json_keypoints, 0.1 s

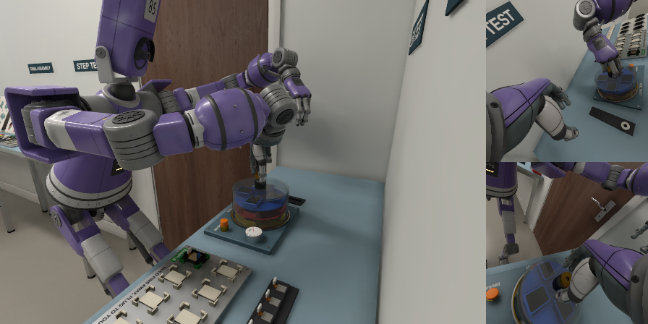R 521 80 937, 0 0 -100, -61 79 0, 49, tips 15 14 125, 24 78 126, 6 78 125, -10 40 62. L 539 316 1052, 0 0 -100, -77 64 0, 48, tips 15 -15 124, 24 -78 125, 6 -78 125, -10 -40 66. Base. Camera 803 -518 1193, -46 83 -31, 88 48 -2
{"right": {"points": [520.7, 79.6, 1057.3, 541.8, 52.7, 937.2, 499.3, 107.5, 937.5], "thumb": [15.0, 13.5, 124.5], "index": [23.7, 77.8, 125.9], "middle": [6.3, 78.0, 125.5], "ring": [-10.1, 40.2, 62.4]}, "left": {"points": [539.3, 315.9, 1171.7, 513.2, 337.3, 1051.7, 565.0, 294.0, 1051.7], "thumb": [14.8, -15.4, 124.5], "index": [23.5, -77.9, 125.2], "middle": [5.8, -78.0, 125.3], "ring": [-9.9, -40.1, 65.5]}, "base": [0.0, 0.0, 0.000]}

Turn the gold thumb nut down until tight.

{"right": {"points": [508.0, 82.8, 1057.4, 535.9, 55.4, 937.3, 480.4, 110.7, 937.4], "thumb": [14.8, 9.8, 124.5], "index": [23.7, 83.5, 125.2], "middle": [6.2, 82.4, 125.1], "ring": [-10.1, 40.7, 65.1]}, "left": {"points": [539.2, 315.8, 1172.1, 513.0, 337.2, 1052.1, 565.0, 293.7, 1052.2], "thumb": [14.9, -15.4, 124.5], "index": [23.5, -78.0, 125.2], "middle": [5.8, -78.1, 125.3], "ring": [-9.9, -39.9, 64.8]}, "base": [0.0, 0.1, 0.000]}
